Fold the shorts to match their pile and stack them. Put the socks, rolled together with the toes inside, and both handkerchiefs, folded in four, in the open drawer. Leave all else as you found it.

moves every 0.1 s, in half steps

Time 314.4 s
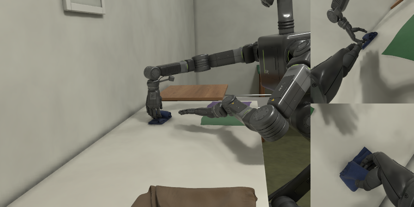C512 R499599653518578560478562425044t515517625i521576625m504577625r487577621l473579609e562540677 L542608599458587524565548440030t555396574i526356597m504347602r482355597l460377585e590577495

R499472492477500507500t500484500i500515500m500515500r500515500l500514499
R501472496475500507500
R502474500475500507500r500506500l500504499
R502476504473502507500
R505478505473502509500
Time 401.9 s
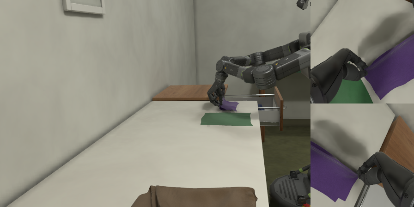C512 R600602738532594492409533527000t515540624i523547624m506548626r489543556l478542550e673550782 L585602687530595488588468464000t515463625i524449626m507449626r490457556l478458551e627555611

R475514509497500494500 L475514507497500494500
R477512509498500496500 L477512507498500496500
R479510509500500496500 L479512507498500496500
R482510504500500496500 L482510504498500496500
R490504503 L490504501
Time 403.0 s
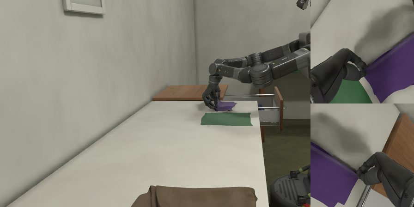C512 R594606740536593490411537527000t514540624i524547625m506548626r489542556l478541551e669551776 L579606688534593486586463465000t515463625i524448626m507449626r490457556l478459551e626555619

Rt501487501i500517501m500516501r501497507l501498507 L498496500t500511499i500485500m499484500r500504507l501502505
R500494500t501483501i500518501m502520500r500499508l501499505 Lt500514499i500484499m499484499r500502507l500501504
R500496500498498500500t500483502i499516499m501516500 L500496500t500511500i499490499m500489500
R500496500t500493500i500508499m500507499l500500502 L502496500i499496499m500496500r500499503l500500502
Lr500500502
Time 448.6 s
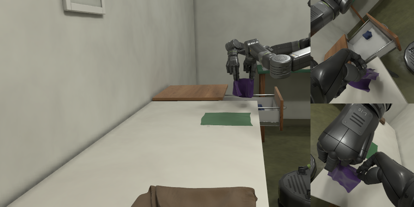C512 R620571719505600498472499404000t515539625i525550626m506551626r490543556l478542550e683541784 L642571713493600501472499404000t516457622i524445624m506445623r490457556l478459551e646546616

B499494500
B501487500
B500475500
B498462500
R514492516 B497452499
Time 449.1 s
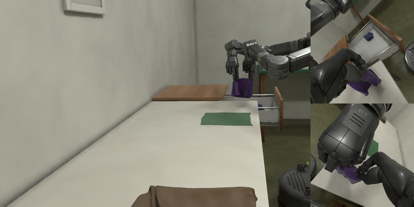C512 R623572730506600499472500404000t515539625i525550626m506551626r490543556l478542550e686541794 L645572723494600502472500404000t516457622i524445624m506445623r490457556l478459551e649546626

R507496507498500500500 B497444499
B497439500
B497435500
R502498498 B497434500
B497433499
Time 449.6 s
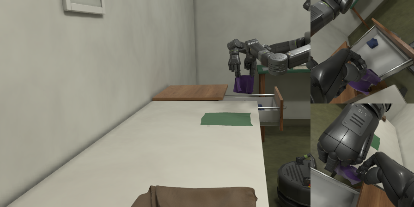C512 R632572758506600498472500404000t515539625i525550626m506551626r490543556l478542550e697541824 L654572751494600502472500404000t516457622i524445624m506445623r490457556l478459551e660546656

B497436499
B497440499
B497447500
B498455500
B498466500
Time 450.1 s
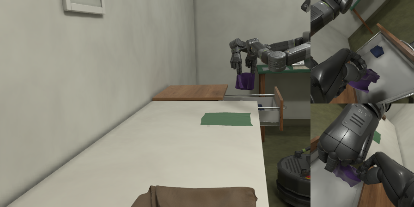C512 R644571789506600498471499404000t515539625i525550626m506551626r490543556l478542550e707541852 L665572783494600501472499404000t516457622i524445624m506445623r490457556l478459551e670546684

B499476500
B499488500
hold
hold
hold
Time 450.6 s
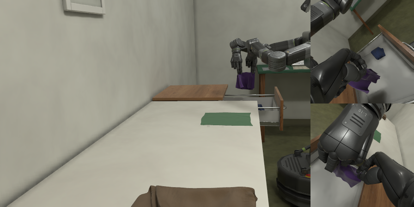C512 R645572792506600498471500404000t515539625i525550626m506551626r490543556l478542550e709541858 L667572785494600502472500404000t516457622i524445624m506445623r490457556l478459551e672546690

hold
hold
hold
hold
hold
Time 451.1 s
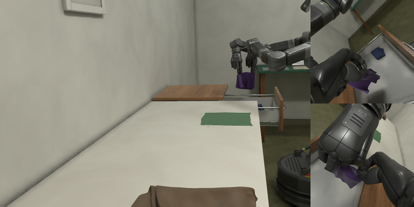C512 R645572793506600498471500404000t515539625i525550626m506551626r490543556l478542550e709541858 L667572786494600501472500404000t516457622i524445624m506445623r490457556l478459551e672546690

hold
hold
hold
hold
hold
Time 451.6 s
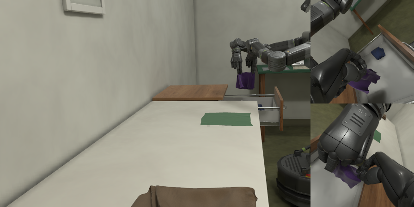C512 R645572793506600498471500404000t515539625i525550626m506551626r490543556l478542550e709541858 L667572786494600501472500404000t516457622i524445624m506445623r490457556l478459551e672546690

hold
hold
hold
hold
hold
R501510496 L501510496
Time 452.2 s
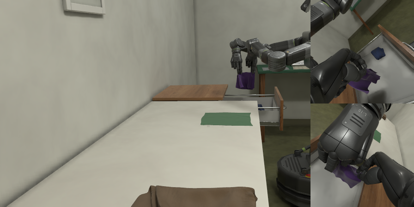C512 R645572793506600498471500404000t515539625i525550626m506551626r490543556l478542550e709541858 L667572786494600501472500404000t516457622i524445624m506445623r490457556l478459551e672546690

R499520490 L501520490
R499528488 L499528488
R499530488 L499530488
R499532488 L499532488
R499534488 L498534486
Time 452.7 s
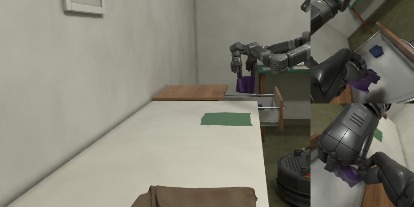C512 R644579790506600498471500404000t515539625i525550626m506551626r490543556l478542550e709545856 L666579783494600502472500404000t516457622i524445624m506445623r490457556l478459551e674550687

R498536486 L498536486
R498536486 L498536486
R498538486 L499540488
R497540488 L499542488500502500500
R497544488 L499544488
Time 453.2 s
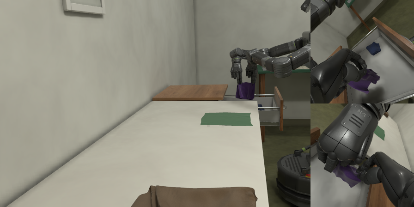C512 R643590786506600498471500404000t515539625i525550626m506551626r490543556l478542550e709550853 L665590779494600502471500404000t516457622i524445624m506445623r490457556l478459551e677555683

R499544488 L497544488
R499546488 L497546488
R497548490e500516486 L499546488
R497548490500502502500 L499548488
R497548490 L497550490
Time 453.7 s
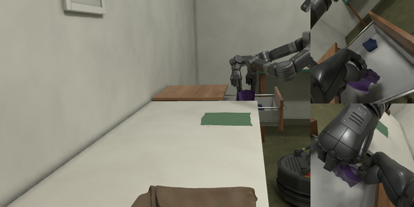C512 R642601783506600498471500404000t515539625i525550626m506551626r490543556l478542550e709556849 L664601776494600502471500404000t516457622i524445624m506445623r490457556l478459551e681560680

R499552490 L499552492
R497554492 L497552492e511516495
R497556492 L497554492e510516497
R497554494 L497556492e512518499
R497554494 L498554496e510520503
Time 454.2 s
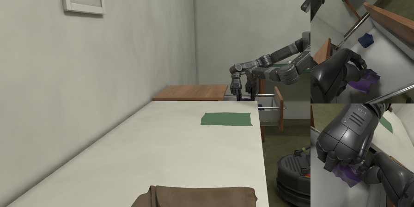C512 R640618781506600498471500404000t515539625i525550626m506551626r490543556l478542550e709562842 L662617774494600502471500404000t516457622i524445624m506445623r490457556l478459551e684565679

R500548498 L500550500
R505544511496500500500 L505544511498500502500
R509538527494500503500 L509540525494500503500
R513536543492500503500 L513532541492500503500
R516532548492500503500 L516530548492500503500
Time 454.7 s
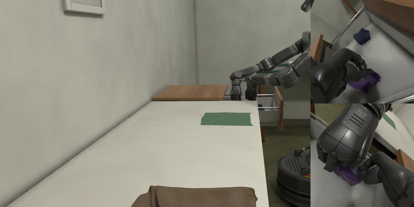C512 R641629785505600495471496404000t515539625i525549626m506551626r490543556l478542550e712568842 L663629778493600498471497404000t516457622i524445624m506445623r490457556l478459551e684570685

R516528550492500503500 L516528548493500505500
R518524546491500505500 L516526548493500505500
R516522546491500505500 L518524546491500505500
R516524546490500503500 L516522546490498503500
R516524544492500503500 L516522544492498503500
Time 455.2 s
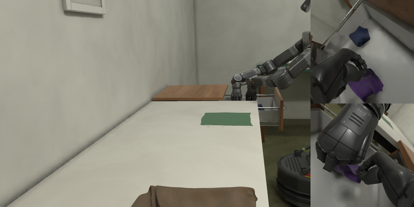C512 R645637797501599487471488405000t515539625i525549625m506551626r490543556l478542550e720574850 L667637790490599490471488405000t516457622i524445624m506445623r490457556l478459551e682574699

R515524540492502503500 L515522540492500503500
R515524538492500503500 L515522538493500505500
R513522539490500503500e513508510 L515522538493500505500
R513522537492500503500 L513522537492500503500
R512522535492500503500 L512522535492500503500
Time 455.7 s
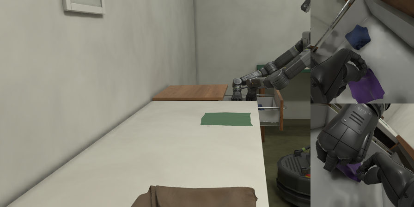C512 R648643806499598480471480406000t515539625i525549625m506551625r490543556l478542550e724577853 L670643799488598484472481406000t516457622i524445624m506445623r490457556l478459551e683577712

R512522531492500503500 L512522533492500503500
R512520531494500503500 L512520531494500503500
R510518529494500501500 L511518527494500503500
R511518527494500501500 L509518525494500503500
R511518523 L509516525496500502500
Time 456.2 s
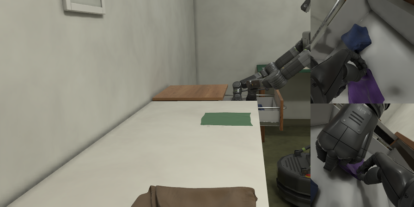C512 R650649815497596473471474408000t515539625i525549625m506551625r490543556l478542550e726579853 L673649808486596477472474407000t516457622i524445624m506445623r490457556l478459551e685578724

R509516521496500502500 L509514523496500502500
R506508513 L506508513
hold
hold
hold
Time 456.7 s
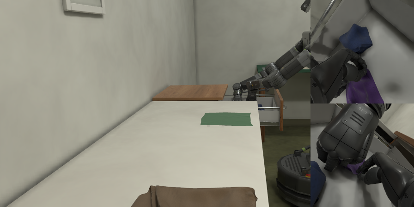C512 R652652818496596471472471409000t515539625i525549625m506551625r490543556l478542550e726580852 L674652811484596475473472408000t516457622i524445624m506445623r490457556l478459551e687579729

hold
hold
L500498498
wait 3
Rt501511496i498494498m500496497r500500501l500500501 Lt500497499i499502500m500501500r500500501l500500501
Rt501502498i499504500m500504499r500500503 L502496500t500505501i500496501m501495501r500501502
R500496500t500491500i500512501m500513500r500498508l501498505 Lt499514502i500490501m501489502r500501505l501502505
Rt500488500i500516501m500515501r500499506l501497508 Lt499516502i500489501m501488502r500502505l501502508
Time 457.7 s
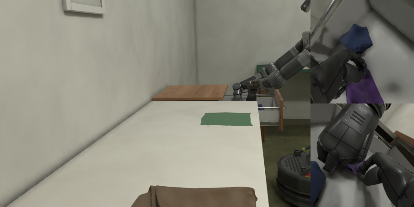C512 R651652819496596471472471409006t515536624i524555627m506559625r490541561l478540554e726580852 L674651811484596475473472408011t515465624i523439625m506438625r490458559l479460554e687579729

Rt500487500i499517499m500513500 L500496500r500501504
R502496498t500493500i499512499m500506500r500500502 Li500496500
R502494500i499504499r500500502 L502496500r500500502e494494503
Lr500500502
Rm500499500r500500502 Lr500500502
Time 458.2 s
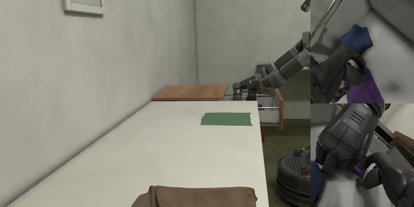C512 R651651819496596471472471409027t515526624i523567625m506568625r490541565l479539559e726580853 L674651812484596475473472408026t515473624i523433625m507433626r490459564l479461559e686578729

Rr500499501 L502498500r500500502
Rr500499501
hold
Lr500501501
hold
hold
R501496496
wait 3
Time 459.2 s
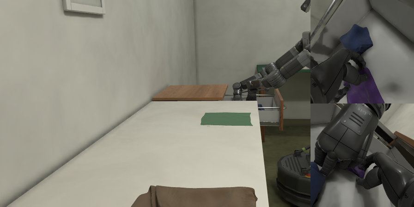C512 R651651818496596471472471409026t515526624i523567625m506567625r490540566l479539559e726580853 L674651812484596475473472408026t515474624i523433625m507433626r490460566l479461559e686578729

R500484504504502498500 L504482501504500498500
R501468510508502497500 L507466505506498497500
R501460508510500497500 L506458503508498497500
R500460502510500497500 L506460497510500497500
R498460496512500497500 L503460494512502497500
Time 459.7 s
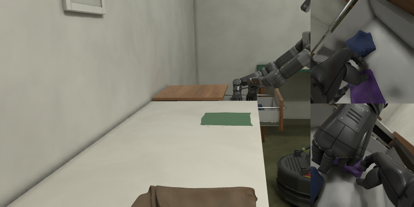C512 R651644820498597477470477407026t515526624i523567625m506567625r490540566l479539559e729578859 L675644813487597480473477406026t515474624i523433625m507433626r490460566l479461559e684577725

R497460494512500497500e497476523 L503460492513500494500
R497458492513500494500 L505460489513500494500
R499462492511500495500 L504464487511500495500
R501474492508500497500 L503476492
hold
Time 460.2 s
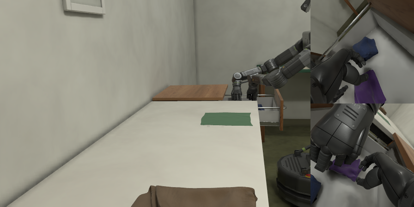C512 R651635819502599487470488405026t515526624i523567625m506567625r490540566l479539559e727573863 L676635811491599490472488405026t515474624i523433625m507433626r490460566l479461559e683576717

hold
hold
hold
R499500494502504502500t500497500i500503500m500504500 L503486490504496500500
R495500491504508501500t500492500i500509500m500509500 L502472480506490497500
